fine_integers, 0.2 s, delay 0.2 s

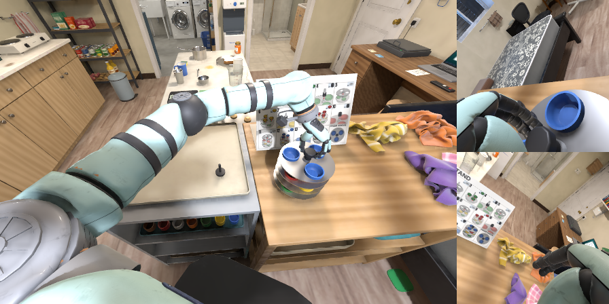R 393 -367 530, 0 0 -100, 100 0 0, 81, tips 13 -10 103, 18 89 104, 3 89 105. L 519 -69 179, 0 0 -100, 18 98 0, 28, tips 14 -19 104, 20 -61 105, 5 -60 105. Base. Head 22 45. Camera 101 29 578, 61 26 -74, 37 -93 -2
39315,-36718,52951,-22215,-22208,-23,8060,1261,-1027,10332,1784,8899,10428,339,8947,10526,51893,-6906,17892,-2780,-31269,-20,2837,1407,-1938,10395,1975,-6063,10505,455,-6007,10453,0,0,0,3784,7818

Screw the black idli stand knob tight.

39285,-36793,52933,-22211,-22206,-25,8060,1259,-1023,10334,1785,8896,10429,337,8945,10527,51824,-7049,17924,-7986,-30386,40,2965,1417,-1772,10418,1988,-6150,10513,461,-6096,10453,-2,12,8,3778,7815
